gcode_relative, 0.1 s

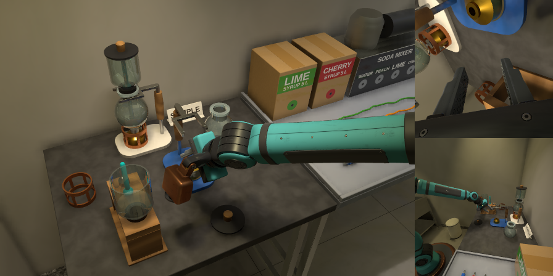R 702 175 133, 69 3 -72, -71 24 -66, 42. Camera 201 623 811, 52 -54 -66, -71 -70 0

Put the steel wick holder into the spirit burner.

G91 G1 X-0.5 Y3.5 Z3.1 A6.8 B1.6 C-3.0 S42.5
